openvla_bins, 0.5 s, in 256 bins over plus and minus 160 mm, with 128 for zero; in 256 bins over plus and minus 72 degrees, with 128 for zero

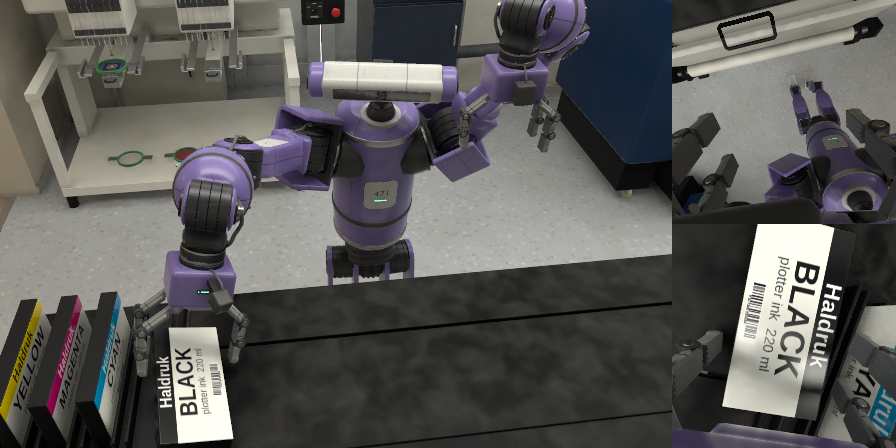R -224 205 915, -19 93 31, -92 -6 -39, 124. L 304 -147 1120, 0 77 64, -99 8 -9, 128. Camera 788, -1 -76 -64

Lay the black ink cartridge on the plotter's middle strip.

128 129 128 128 128 128 179 128 128 128 128 128 128 255
